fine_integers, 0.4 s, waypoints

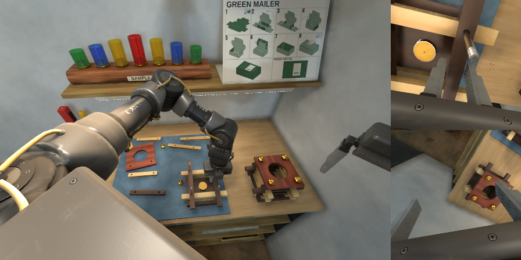R 404 -157 468, 0 0 -100, 19 98 0, 110. L 457 147 96, 0 0 -100, 59 -81 0, 28. Base. Head 32 46. Camera 119 43 763, 59 37 -72, 53 -85 0
40407,-15662,46788,3077,31263,25,11000,45726,14719,9580,-29847,-9775,55,2788,0,0,0,5547,8000

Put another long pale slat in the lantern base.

40377,-15647,46803,3076,31262,25,11000,46195,16126,17835,-29553,-10785,-344,3088,1,1,-3,5544,8000
